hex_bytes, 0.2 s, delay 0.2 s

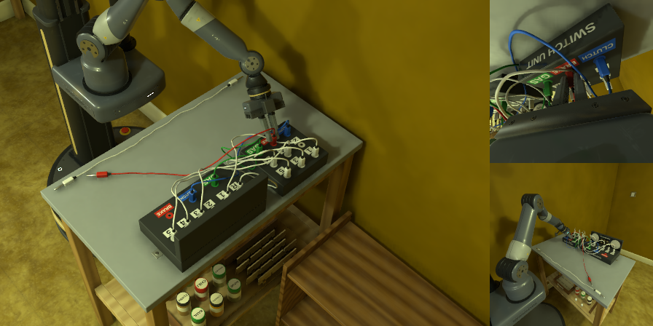R 109 1270 1211, 30 79 -54, 88 -1 48, 13. Base. Camera 2144, 2 75 66, 100 -2 0

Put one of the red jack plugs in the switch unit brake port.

800800800800800800CB0800800800
